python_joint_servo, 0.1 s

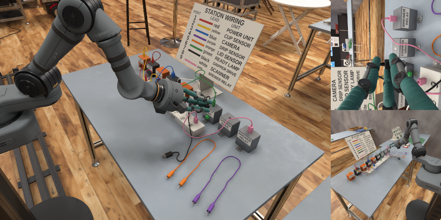R joints 15 28 35 126 -22 -54 -113, 685 -321 185, 86 -23 -46, -48 -67 -57, 20. Torso joints 755. Base. Camera 180 -791 694, 45 65 -62, 82 -57 0
arm.servo_j([0.269, 0.496, 0.610, 2.191, -0.384, -0.943, -1.979])
arm.gripper.move(0.020)
torso.move(0.755)
base.move(0.000, 0.000, 0.000)

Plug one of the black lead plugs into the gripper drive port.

arm.servo_j([0.356, 0.472, 0.830, 2.050, -0.439, -1.278, -1.813])
arm.gripper.move(0.000)
